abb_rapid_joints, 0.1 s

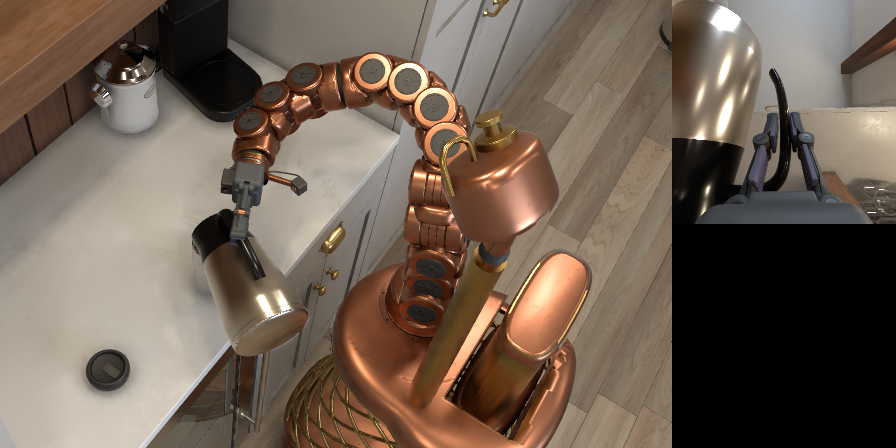R joints -16 4 29 27 27 28 -22, 343 270 327, -46 89 -2, -1 2 100, 15. Torso joints 587. Camera -116 947 1566, 22 -53 -82, -83 -54 12
MoveAbsJ [-16.4,4.3,29.4,27.0,27.2,28.2,-21.7], vmax, fine, tool0;
g_MoveTo 14.6;
Set_torso [587.0];

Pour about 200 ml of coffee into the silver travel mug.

MoveAbsJ [-16.2,4.6,30.0,27.1,27.9,28.4,-21.0], vmax, fine, tool0;
g_MoveTo 0.5;
